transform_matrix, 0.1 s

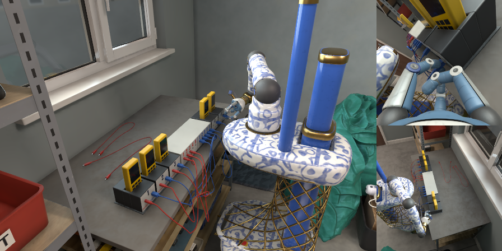R 336 -271 813, 40 88 -26, 22 -37 -90, 14, tips 0 -5 143, -18 -10 95, -13 14 149. Base. Camera -141 1097 1501, 42 -78 -47, -89 -46 -4
matrix: 0.888 0.219 0.404 0.336 -0.308 -0.367 0.878 -0.271 0.340 -0.904 -0.259 0.813; gripper: 0.014; thumb: 0.000 -0.005 0.143; index: -0.018 -0.010 0.095; middle: -0.013 0.014 0.149
base: 0.000 0.000 0.000

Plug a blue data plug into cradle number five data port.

matrix: 0.888 0.221 0.404 0.341 -0.299 -0.392 0.870 -0.271 0.351 -0.893 -0.282 0.812; thumb: 0.000 0.014 0.129; index: -0.018 -0.010 0.096; middle: 0.003 -0.010 0.136
